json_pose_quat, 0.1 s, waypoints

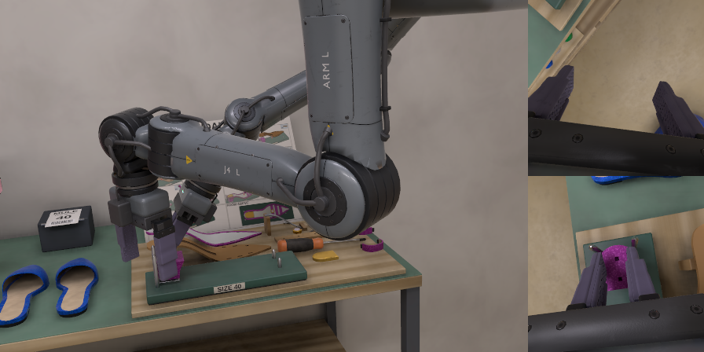R 515 93 104, 37 45 -82, 77 -64 0, 26. L 395 239 152, 4 -6 -100, -99 13 -5, 94. Base. Camera -291 793 504, 60 -76 -25, -79 -61 -7
{"right": {"position": [0.515, 0.093, 0.104], "rotation": [0.130, -0.863, -0.403, -0.275], "gripper": 0.026}, "left": {"position": [0.395, 0.239, 0.152], "rotation": [0.003, 0.660, -0.750, 0.035], "gripper": 0.094}, "base": [0.000, 0.000, 0.000]}

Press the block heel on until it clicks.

{"right": {"position": [0.519, 0.098, 0.099], "rotation": [0.142, -0.854, -0.399, -0.302], "gripper": 0.000}}
